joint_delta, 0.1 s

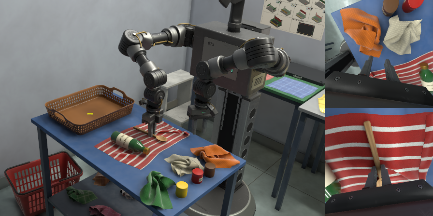R joints 95 11 -116 100 -64 0 80, 487 -95 18, 0 0 -100, -99 -14 0, 13. L joints 116 16 -123 121 -56 9 -110, 440 140 123, 0 0 -100, 86 -51 0, 34. Torso joints 702. Base. Camera 1591 918 947, -67 -58 -47, -68 73 7

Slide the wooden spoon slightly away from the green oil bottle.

R507500512524488499543487 L500500500500500500500500 B500500500
